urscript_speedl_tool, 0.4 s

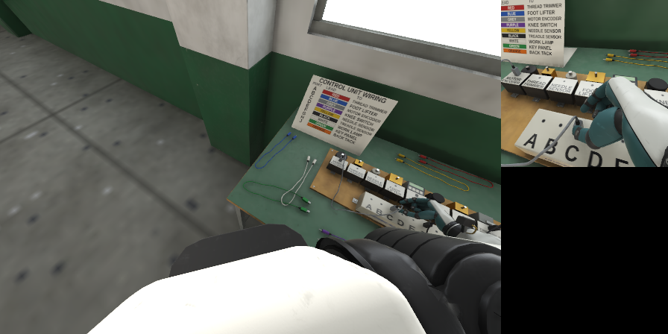R 609 653 225, -52 75 41, 57 -5 82, 13, tips 15 27 125, 15 67 126, 6 43 74, -10 40 65, -21 39 59. Base. Head -12 57. Camera 762, 0 84 54, 100 0 0

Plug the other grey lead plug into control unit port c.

speedl(in_tool([0.011, 0.009, -0.003, -0.02, 0.03, -0.01]), a=5)
rq_move(226)
set_thumb([-0.002, 0.009, 0.000])
set_index([0.000, -0.007, 0.000])
set_middle([0.000, 0.000, 0.000])
set_ring([0.000, 0.000, 0.003])
set_little([0.000, 0.000, 0.000])
set_base([0.000, 0.000, 0.000])
set_head([0.00, 0.00])
